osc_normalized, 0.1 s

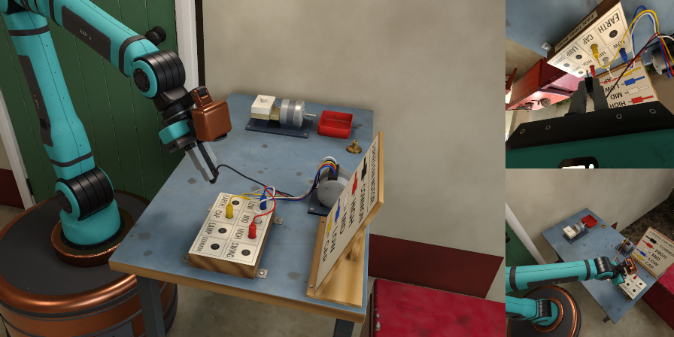R 576 -207 154, 57 -23 -79, 37 93 0, 13. Camera 870 -898 650, -24 80 -54, 95 30 2

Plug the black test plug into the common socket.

[0.038, -0.098, -0.050, -0.051, -0.107, -0.019, 1.00]
